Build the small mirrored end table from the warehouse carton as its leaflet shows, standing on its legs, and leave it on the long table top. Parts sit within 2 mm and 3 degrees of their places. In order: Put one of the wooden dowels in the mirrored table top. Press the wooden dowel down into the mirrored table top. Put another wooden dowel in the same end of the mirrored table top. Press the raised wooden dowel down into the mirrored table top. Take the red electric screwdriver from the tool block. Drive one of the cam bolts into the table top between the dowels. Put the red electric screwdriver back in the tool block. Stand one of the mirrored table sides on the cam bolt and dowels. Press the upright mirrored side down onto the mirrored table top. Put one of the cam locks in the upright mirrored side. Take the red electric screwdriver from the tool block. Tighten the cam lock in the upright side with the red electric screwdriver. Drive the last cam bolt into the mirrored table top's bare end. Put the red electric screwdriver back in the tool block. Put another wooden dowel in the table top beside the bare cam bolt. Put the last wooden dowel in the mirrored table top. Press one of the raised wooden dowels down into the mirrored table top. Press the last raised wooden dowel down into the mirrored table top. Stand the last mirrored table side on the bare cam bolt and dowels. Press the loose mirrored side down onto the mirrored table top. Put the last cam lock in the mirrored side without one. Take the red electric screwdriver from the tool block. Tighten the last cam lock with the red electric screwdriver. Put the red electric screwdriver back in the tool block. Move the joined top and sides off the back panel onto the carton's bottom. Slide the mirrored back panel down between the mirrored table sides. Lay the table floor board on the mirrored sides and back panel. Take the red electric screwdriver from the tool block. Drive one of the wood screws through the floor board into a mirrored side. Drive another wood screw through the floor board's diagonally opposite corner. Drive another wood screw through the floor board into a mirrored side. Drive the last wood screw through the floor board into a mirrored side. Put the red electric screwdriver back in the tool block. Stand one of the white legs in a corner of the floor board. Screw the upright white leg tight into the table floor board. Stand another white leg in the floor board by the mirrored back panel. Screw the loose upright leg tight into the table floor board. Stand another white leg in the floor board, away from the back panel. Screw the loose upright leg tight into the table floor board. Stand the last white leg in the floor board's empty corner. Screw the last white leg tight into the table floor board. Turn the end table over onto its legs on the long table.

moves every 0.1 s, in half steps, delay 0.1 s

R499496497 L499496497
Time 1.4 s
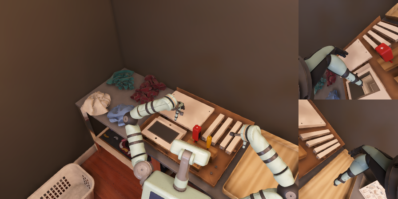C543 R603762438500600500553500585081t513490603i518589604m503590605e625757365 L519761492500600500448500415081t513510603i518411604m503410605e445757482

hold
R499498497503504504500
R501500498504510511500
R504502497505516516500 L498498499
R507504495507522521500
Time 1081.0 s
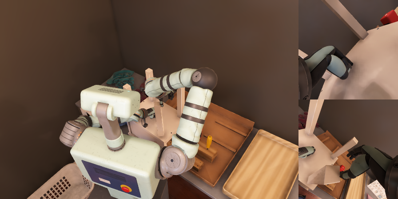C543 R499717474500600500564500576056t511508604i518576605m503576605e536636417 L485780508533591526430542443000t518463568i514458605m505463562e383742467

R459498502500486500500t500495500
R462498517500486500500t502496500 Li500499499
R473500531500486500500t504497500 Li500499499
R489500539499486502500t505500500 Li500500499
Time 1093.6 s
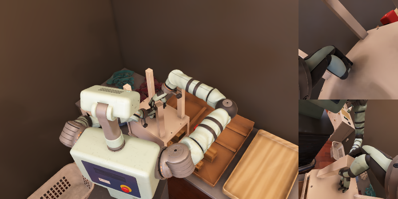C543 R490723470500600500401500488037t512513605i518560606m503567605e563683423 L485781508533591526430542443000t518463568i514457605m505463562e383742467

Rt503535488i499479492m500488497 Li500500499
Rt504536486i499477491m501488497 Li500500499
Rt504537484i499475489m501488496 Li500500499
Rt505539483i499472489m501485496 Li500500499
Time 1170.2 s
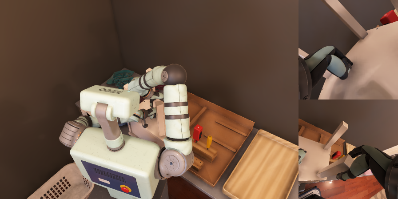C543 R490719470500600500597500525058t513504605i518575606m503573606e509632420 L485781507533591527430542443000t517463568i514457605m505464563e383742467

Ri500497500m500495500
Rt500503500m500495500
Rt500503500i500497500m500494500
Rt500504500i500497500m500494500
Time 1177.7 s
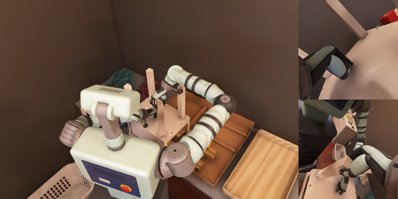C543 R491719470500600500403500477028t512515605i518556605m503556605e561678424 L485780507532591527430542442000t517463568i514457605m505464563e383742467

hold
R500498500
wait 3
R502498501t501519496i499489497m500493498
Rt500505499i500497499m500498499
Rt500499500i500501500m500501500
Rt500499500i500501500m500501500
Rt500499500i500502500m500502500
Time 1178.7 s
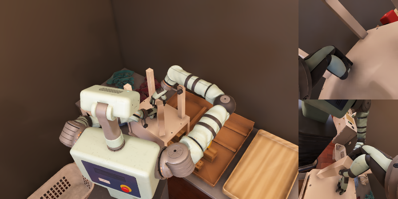C543 R491719470500600500403500477033t512512605i518558606m503558606e561679424 L485780507532591527430542442000t517463568i514457605m505464563e383742467

Rt500498500i500502500m500503500
Rt500495500i500508500m500508500
Rt500492500i500512500m500512500
Rt500488500i500516500m500516500
Rt500489500i500514500m500514500
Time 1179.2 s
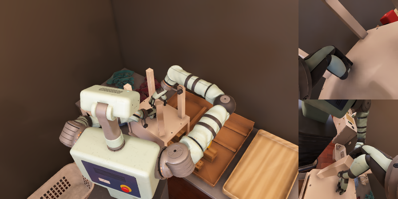C543 R491719470500600500403500477048t512507605i518567606m503567606e561679424 L485780507532591527430542442000t517463568i514457605m505464563e383742467

Rt500494500 Li500498500
hold
hold
hold
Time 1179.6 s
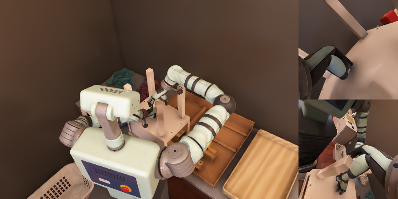C543 R491719470500600500403500477067t512499605i518578606m503579606e561679424 L485780507532591527430542442000t517463568i514457605m505464563e383742467

hold
R500496500
R500496500502504501500
R500498500502510501500
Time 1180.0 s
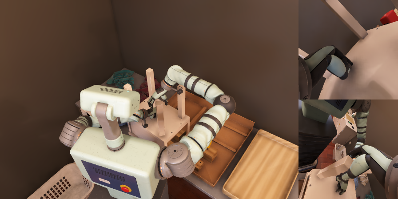C543 R491719470500600500403500478067t512499605i518578606m503579606e561678425 L485780507532591527430542442000t517463568i514457605m505464563e383742467

R502500501499524502500
R502500501499558502500
R502500501500588500500
R503496499500600500500 Li499499500
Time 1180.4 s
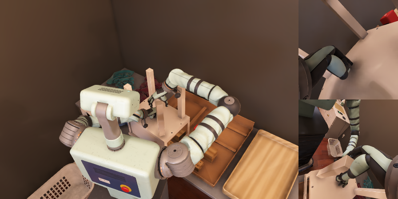C543 R491719470500600500400500510067t512499605i518578606m503579606e564677421 L485780507533591527430542442000t517463568i514457605m505464563e383742467

R501496498500602500500e503418457
R498496499502604501500
R497496501501604503500
R497496501501604503500
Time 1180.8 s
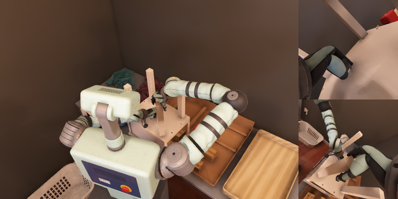C543 R491719470501600500436501577067t512499605i518579606m503579606e565661412 L485780507532591527430542442000t517463568i514457605m505464563e383742467

R499498502500604500500
R501498503501604498500
R501496503501606498500
R501496503501606498500
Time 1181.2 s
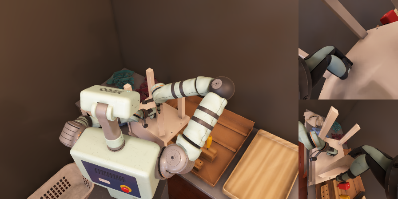C543 R491719469499600499510501600067t512499605i518579606m503579606e552646415 L485780507532591527430542442000t517463568i514457605m505464563e383742467

R501498503502606496500
R501498503500604496500 Li500499500
R502496501499602497500
R502496501501590498500
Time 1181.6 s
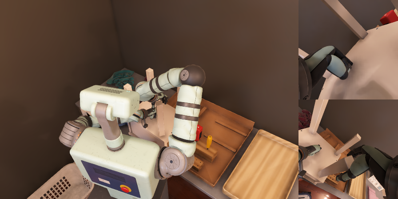C543 R490719470499600500578501563067t512499605i518579606m503579606e526634419 L485781507533591527430542442000t517463568i514457605m505464563e383742467

R502496501501572498500
R502498501499540497500
hold
R502498501500502500500 Li500500499
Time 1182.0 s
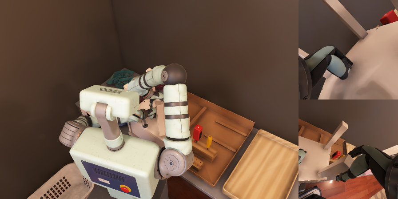C543 R490719470500600500597500524067t512499605i518579606m503579606e509632420 L485781507533591527430542442000t517463568i514457605m505464563e383742467

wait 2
Rt501502500i500498500m500497500
Rt501504500i500497500m500495500
Ri500497500
Rt500504500i500497500m500495500 Li500500499
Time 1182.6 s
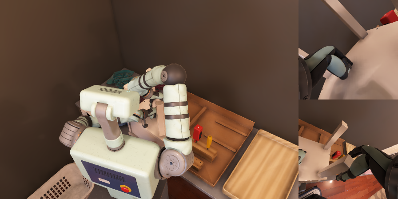C543 R490719470500600501597500524063t513501605i518577606m503576606e509632420 L485781507533591527430542442000t517463568i514457605m505464563e383742467

Rt500503500i500497500m500495500
Rt500504500i500497500m500495500
Ri500497500m500495500
Rt500504500i500497500m500495500
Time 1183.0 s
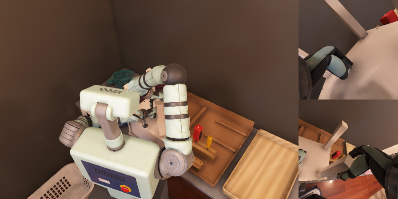C543 R490719470500600501597500524053t513505605i518573606m503570606e509632420 L485781507533591527430542442000t517463568i514457605m505464563e383742467

Ri500497500m500494500
Rt500504500i500496500m500494500 Li500501499
Rt500504500i500496500m500494500 Li500501499
Rt500504500i500496500m500494500
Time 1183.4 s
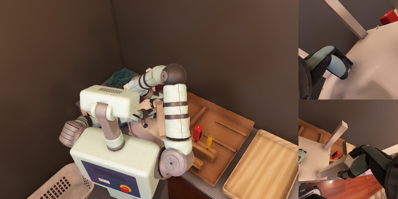C543 R490719470500600501597500524046t513509605i517570606m503564606e509632420 L485781507533591527430542442000t517463568i514457605m505464563e383742467

Rt500504500i500495500m500494500
Rt500504500i500495500m500494500
Rt500505500i500494500m500494500
Rt500500499i500494500m500499500
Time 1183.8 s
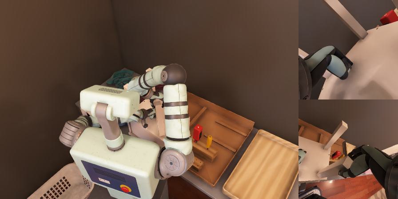C543 R490719470500600501597500524035t513513605i517564606m503557606e509632420 L485780507533591527430542442000t517463568i514457605m505464563e383742467

Ri500494500m500500499
Ri500493500
Ri500493500
Rt500502500i500498499m500498499
